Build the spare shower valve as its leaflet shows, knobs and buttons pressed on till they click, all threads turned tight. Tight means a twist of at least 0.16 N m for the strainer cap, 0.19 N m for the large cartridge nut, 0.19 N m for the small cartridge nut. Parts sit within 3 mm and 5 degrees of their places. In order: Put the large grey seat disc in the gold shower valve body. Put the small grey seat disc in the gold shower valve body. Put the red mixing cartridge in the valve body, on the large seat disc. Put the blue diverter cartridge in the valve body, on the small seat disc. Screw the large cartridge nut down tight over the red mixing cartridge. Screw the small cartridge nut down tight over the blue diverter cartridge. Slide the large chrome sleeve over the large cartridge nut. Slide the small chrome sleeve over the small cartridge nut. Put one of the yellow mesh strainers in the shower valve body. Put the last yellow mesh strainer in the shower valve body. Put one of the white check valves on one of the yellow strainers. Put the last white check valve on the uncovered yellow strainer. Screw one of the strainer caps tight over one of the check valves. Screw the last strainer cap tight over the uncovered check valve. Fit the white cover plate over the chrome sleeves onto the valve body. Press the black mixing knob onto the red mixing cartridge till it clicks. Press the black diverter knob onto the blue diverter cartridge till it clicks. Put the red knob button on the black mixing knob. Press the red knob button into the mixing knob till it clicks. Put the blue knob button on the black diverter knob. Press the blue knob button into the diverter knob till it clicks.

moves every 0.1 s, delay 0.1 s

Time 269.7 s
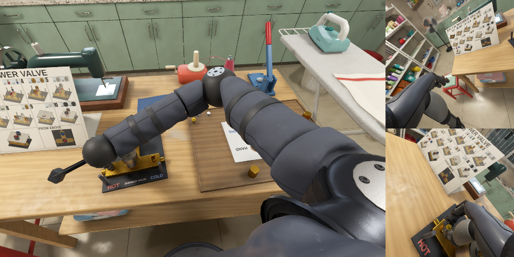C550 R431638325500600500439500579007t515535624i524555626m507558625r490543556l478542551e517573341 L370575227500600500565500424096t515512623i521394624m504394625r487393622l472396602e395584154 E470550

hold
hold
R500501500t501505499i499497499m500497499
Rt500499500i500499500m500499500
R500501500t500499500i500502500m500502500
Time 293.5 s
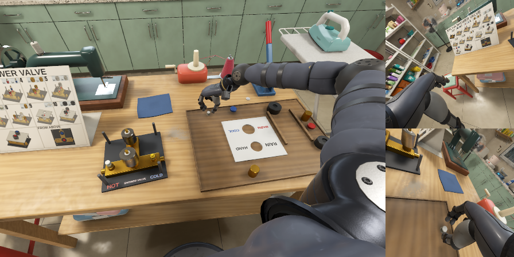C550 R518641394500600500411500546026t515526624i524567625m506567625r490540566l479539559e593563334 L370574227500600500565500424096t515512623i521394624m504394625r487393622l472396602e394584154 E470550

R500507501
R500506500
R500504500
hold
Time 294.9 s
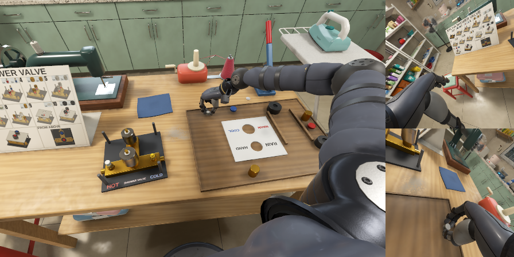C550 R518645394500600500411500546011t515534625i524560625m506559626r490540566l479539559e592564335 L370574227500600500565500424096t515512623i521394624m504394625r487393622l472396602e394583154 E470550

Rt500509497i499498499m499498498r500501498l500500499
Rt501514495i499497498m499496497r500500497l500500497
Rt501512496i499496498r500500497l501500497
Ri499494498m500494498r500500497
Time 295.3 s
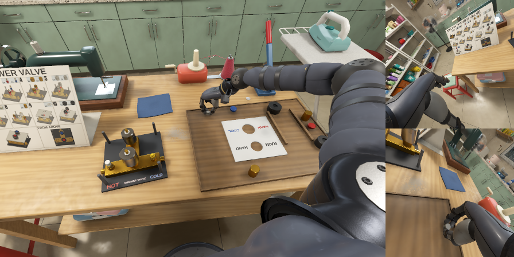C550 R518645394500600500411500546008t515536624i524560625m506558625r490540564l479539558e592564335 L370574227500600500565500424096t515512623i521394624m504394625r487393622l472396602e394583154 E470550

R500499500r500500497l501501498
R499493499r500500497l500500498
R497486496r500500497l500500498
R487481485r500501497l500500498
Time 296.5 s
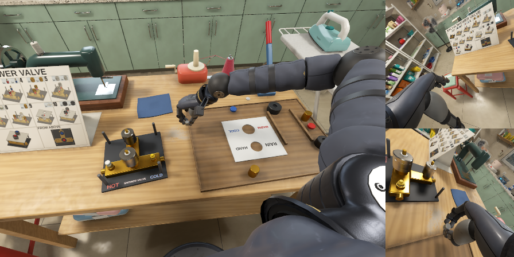C550 R496633368500600500411500546008t516536624i524560625m506558625r490542557l478541551e589558337 L370574227500600500565500424096t515512623i521394624m504394625r487393622l472396602e394584154 E470550

R465491460
R466491460e470501513
R466491461e466500513
R469492465e467499512
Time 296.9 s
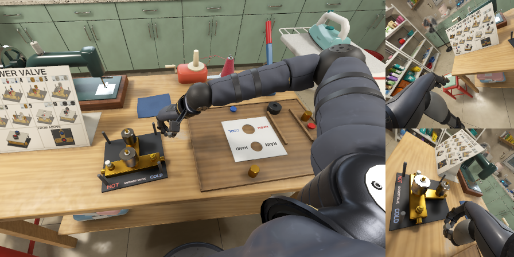C550 R479629349500600500411500546008t516536624i524560625m506558625r490542556l478541551e578559342 L370574227500600500565500424096t515512623i521394624m504394625r487393622l472396602e394584154 E470550

R473493469e468501509 Le499502501
R481495477
R487496485
R494499492
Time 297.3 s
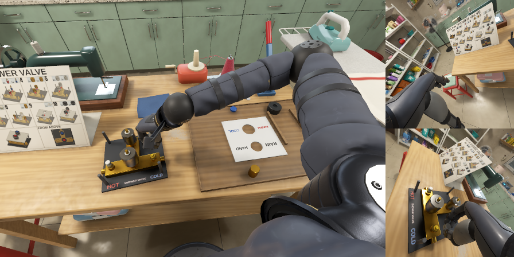C550 R467626335500600500411500546008t516536624i524560625m506558625r490542556l478541551e566559346 L370574227500600500565500424096t515512623i521394624m504394625r487393622l472396602e394584155 E470550

hold
Rt500509497m500494497r500501499l500501500
hold
hold
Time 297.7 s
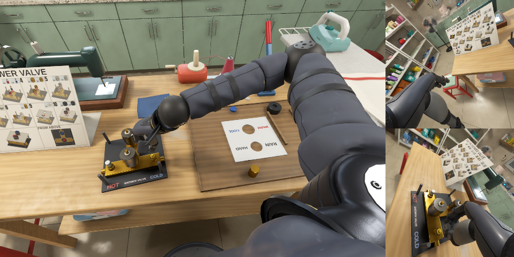C550 R465626333500600500411500546008t516536624i524560625m506558625r490542556l478542551e563560346 L370574227500600500565500424096t515512623i521394624m504394625r487393622l472396602e394584155 E470550

R502513500
R503524500
R503520500
R501510500
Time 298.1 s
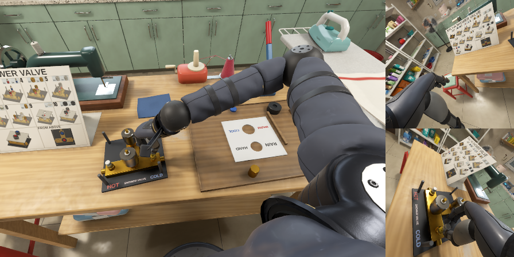C550 R466629333500600500411500546008t515535624i524559625m506557625r490543556l478542551e563563346 L370574227500600500565500424096t515512623i521394624m504394625r487393622l472396602e394584155 E470550

R500506500
R500504500
R500502500
hold
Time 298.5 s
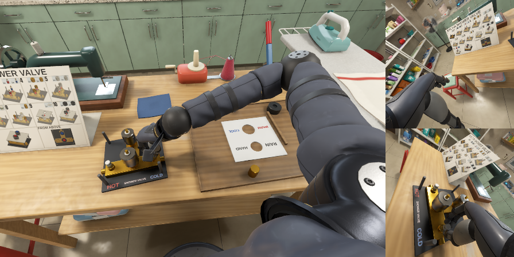C550 R466634333500600500411500546008t515535624i524559625m506557625r490543556l478542551e563565346 L370574227500600500565500424096t515512623i521394624m504394625r487393622l472396602e394584155 E470550

hold
hold
R500501500t500505499i499497499m500498499
Rt499500500i500499500m500499500
Rt500499500i500502500m500501500
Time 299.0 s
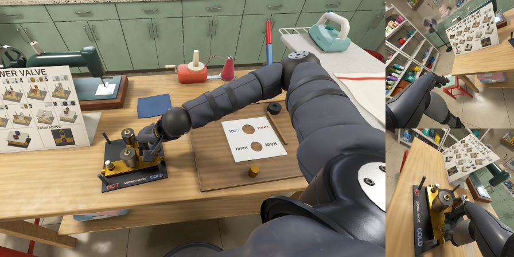C550 R466635333500600500411500546008t515535624i524559625m506557625r490543556l478542551e563565346 L370574227500600500565500424096t515512623i521394624m504394625r487393622l472396602e394584155 E470550

Rt500498500i500503500m500503500
Rt500497500i500504500m500504500
Rt500495500i500505500m500507500r500499502l500499501
Ri500503500m500505500r500498506l501498505
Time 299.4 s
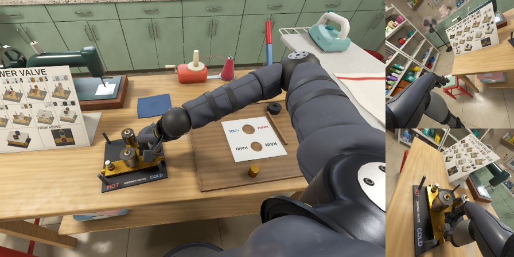C550 R466635333500600500411500546014t515532624i524562625m506560625r490543556l478542551e563566346 L370574227500600500565500424096t515512623i521394624m504394625r487393622l472396602e394584155 E470550

Rr500499504l500499503
Rl501499505
Rr500499505l501499504
R500498500t500496500i500504500m500504500r500499505
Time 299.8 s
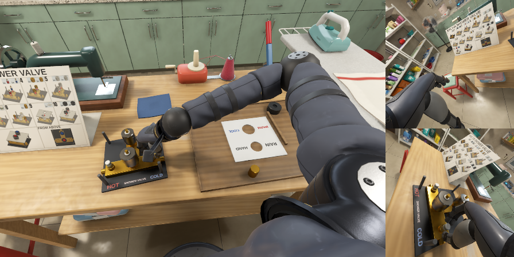C550 R466635333500600500411500546022t515528624i524565625m506565625r490541560l478540555e563566346 L370574227500600500565500424096t515512623i521394624m504394625r487393622l472396602e394584155 E470550

R500489500t500491500i500509500m500509500r500499504l500499502
R500480500501499500500r500500502e500485501
R501480500501492500500
R505485499500485500500
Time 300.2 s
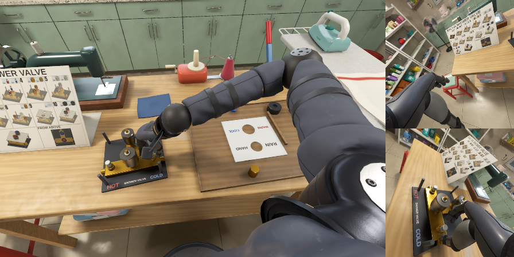C550 R466630333500600500411500546037t515521624i524573625m506573625r490540565l478539559e564562346 L370574227500600500565500424096t515512623i521394624m504394625r487393622l472396602e394584155 E470550

R521489498499482500500
R538492495499481500500
R547497493500481500500
R550502493500481500500
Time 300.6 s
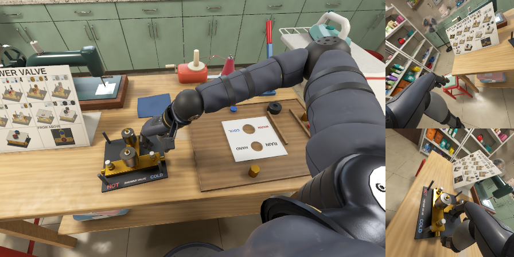C550 R475625332500600500403500522040t515520624i524574625m506574625r490540566l478539559e576556343 L370574227500600500565499424096t515512623i521394624m504394625r487393622l472396602e394584155 E470550

R550506494500481499500
R549506494500481499500
R549506493499481500500
R550506493499481500500
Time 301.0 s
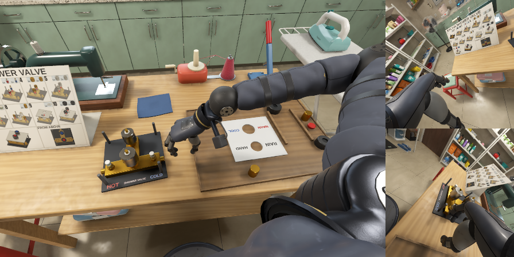C550 R496626330500600501400500494040t515520624i524574625m506574625r490540566l478539559e597555331 L370574227500600500565500424096t515512623i521394624m504394625r487393622l472396602e394584155 E470550

R550507493499481499500
R549506493499481499500
R549506494499481499500
R550507493500481499500
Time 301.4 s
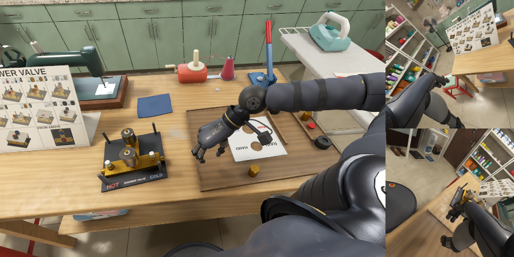C550 R517629327499600500406499467040t515520624i524574625m506574625r490540566l478539559e612558316 L370574227500600500565500424096t515512623i521394624m504394625r487393622l472396602e393584155 E470550

R550507493500483499500
R550506494499485499500
R546505494499485499500e512503473
R539505495500485499500e508506479
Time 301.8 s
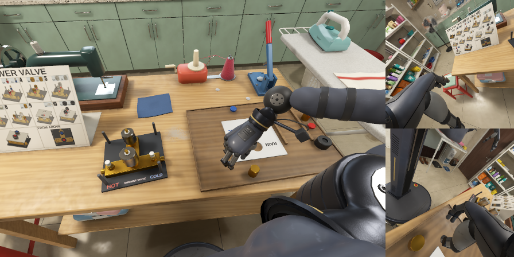C550 R539631324499600500417499444040t515520624i524574625m506574625r490540566l478539559e621559301 L370574227500600500565500424096t515512623i521394624m504394625r487393622l472396602e393584155 E470550

R529504497500486498500e504503490
R520503498499487498500
R511502499499491499500
hold
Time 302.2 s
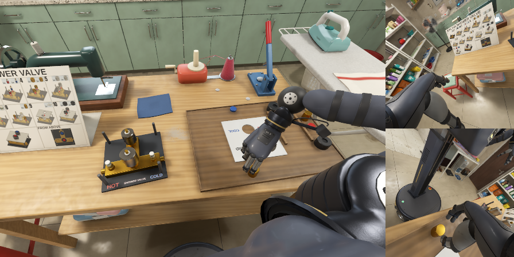C550 R552633322499600500430499428040t515520624i524574625m506574625r490540566l478539559e624561295 L370574227500600500565500424096t515512623i521394624m504394625r487393622l472396602e394584155 E470550

hold
R500500500500500499500
hold
hold
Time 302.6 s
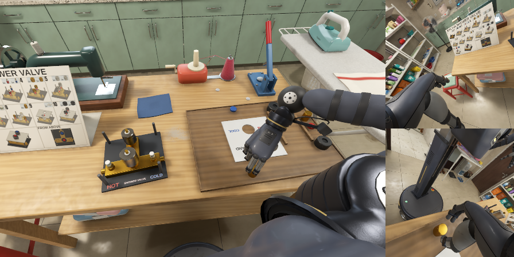C550 R553633322499600500433500426040t515520624i524574625m506574625r490540566l478539559e624561296 L370574227500600500565500424096t515512623i521394624m504394625r487393622l472396602e394584155 E470550

R500505499
R501510498
R501511499
R500510500
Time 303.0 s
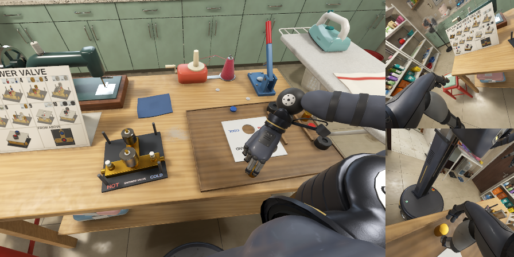C550 R553635322500600500433500426040t515520624i524574625m506574625r490540566l478539559e624561297 L370574227500600500565500424096t515512623i521394624m504394625r487393622l472396602e394584155 E470550

R499509500
R500507500
R500504500
hold
